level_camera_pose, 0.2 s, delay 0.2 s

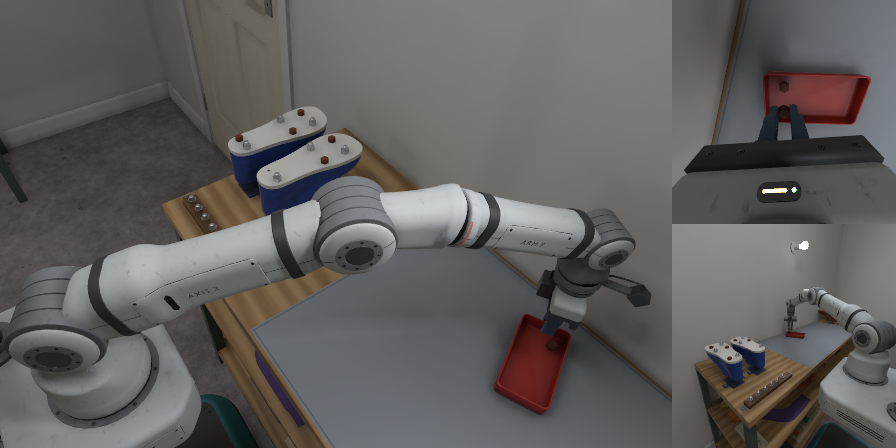R 391 735 458, 2 100 0, -42 1 -91, 16. Base. Camera 810, 1 73 69, 100 -2 0
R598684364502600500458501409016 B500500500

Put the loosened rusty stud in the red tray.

R598687365502600500458501409000
